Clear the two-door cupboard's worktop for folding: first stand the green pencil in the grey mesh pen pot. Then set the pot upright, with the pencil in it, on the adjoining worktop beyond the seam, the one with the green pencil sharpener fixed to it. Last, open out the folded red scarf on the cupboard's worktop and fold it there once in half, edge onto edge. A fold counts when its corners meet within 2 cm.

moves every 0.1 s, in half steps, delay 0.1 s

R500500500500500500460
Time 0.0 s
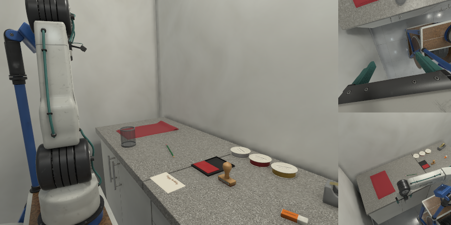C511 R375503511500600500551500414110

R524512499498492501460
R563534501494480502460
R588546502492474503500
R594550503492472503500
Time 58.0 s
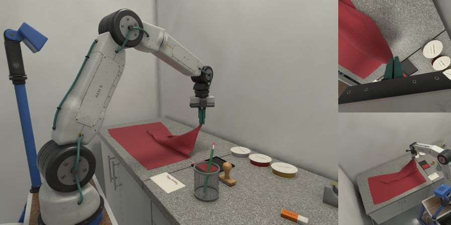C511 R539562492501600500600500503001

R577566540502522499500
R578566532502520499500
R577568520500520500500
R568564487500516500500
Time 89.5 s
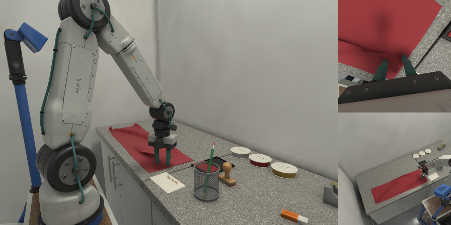C511 R492596456498600501593502464040

hold
R500500500500500500490
R500500500500500500490
R500500500500500500490
hold
R499500498500500500490
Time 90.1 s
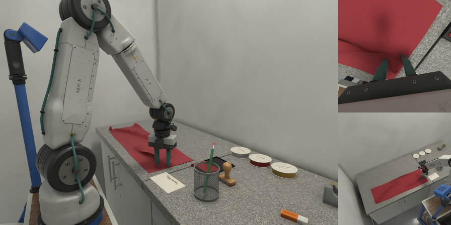C511 R492597456498600501593502464030

R499500498500500500490
R500500500500500500490
hold
hold
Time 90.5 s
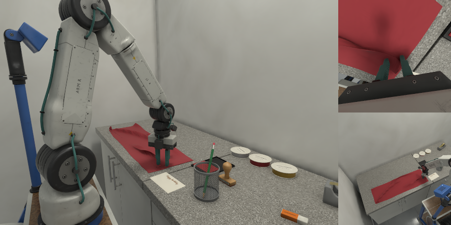C511 R492597456498600501593502464030

R500500500500500500490
R500500500500500500490
R500500500500500500495
R500500500500500500495
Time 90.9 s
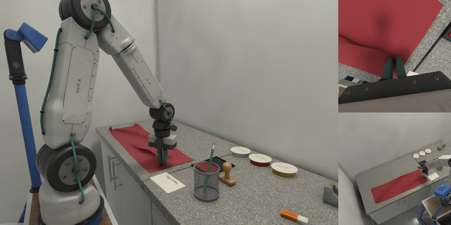C511 R492596456498600501593502464010

hold
hold
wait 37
R494480502
R488460504
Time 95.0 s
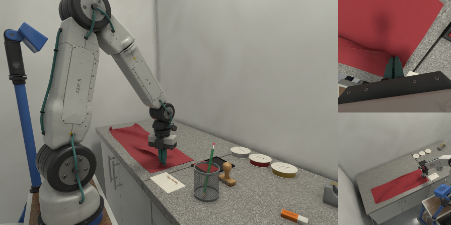C511 R492596456498600501593502464003

R485452504
R488456504
R492472503
hold
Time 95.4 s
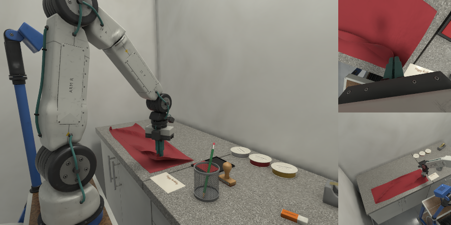C511 R489586457498600502593502464002

hold
hold
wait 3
R500496500500496500500
R501480502500484500500
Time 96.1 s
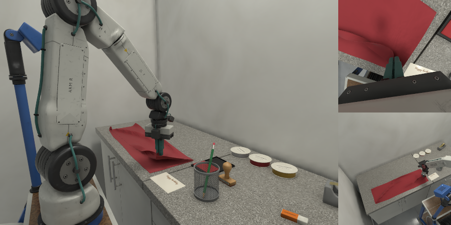C511 R489586457498600501593502464002

R505460504499472498500
R505452504499466498500
R504452505500464500500
R505452504500464500500
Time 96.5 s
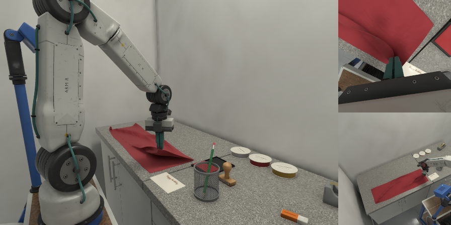C511 R490578458498600501599502485002

R505452504500464500500
R506454505500464500500
R505454504500464500500
R504458502500464500500
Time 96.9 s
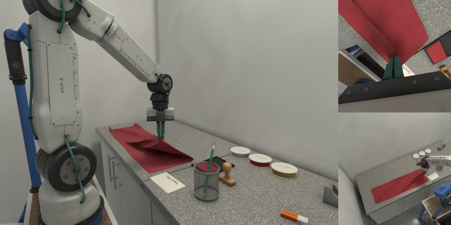C511 R491567459498600500599502513002

R502464499499464498500
R499474496499464498500
R496484491500464500500
R493492488500466500500
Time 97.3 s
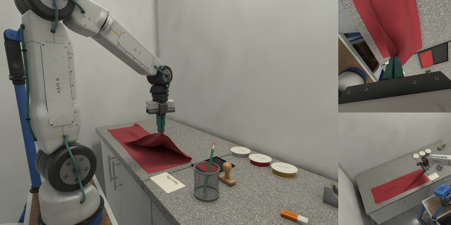C511 R491561459499600500593501536002

R491498484500466500500
R491508482500464500500
R489514478502464499500
R485520476502464499500
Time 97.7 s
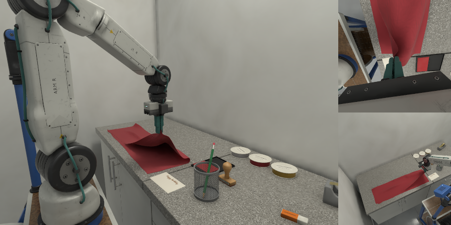C511 R489561455499600500578501563002

R484524475499464498500
R485530476499466498500
R484536475500466500500
R483550477500464500500
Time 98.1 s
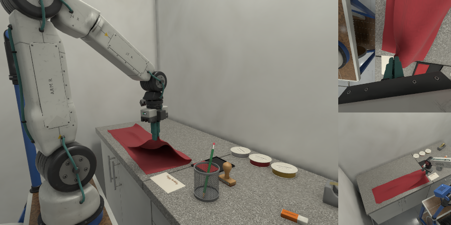C511 R486566450500600500561500579002

R482564479500466500500
R483576483500470500500
R484580489500476500500
R491552494500486500500
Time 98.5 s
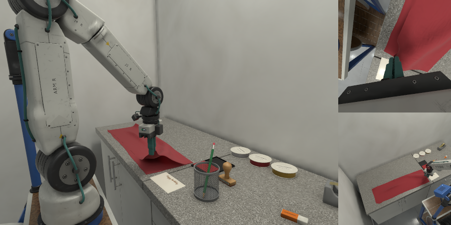C511 R482582445500600500536500593002

R496516498
hold
hold
R500500500
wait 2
R494516495504500512500
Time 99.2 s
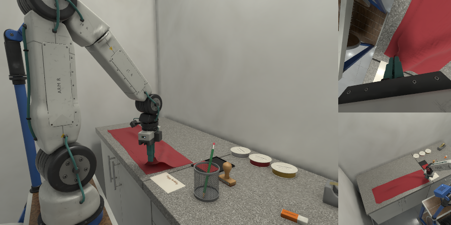C511 R481586445500600500533500595002

R487530490509500526500
R487534490510500530500
R487532490510500527538
R491520494507500517500
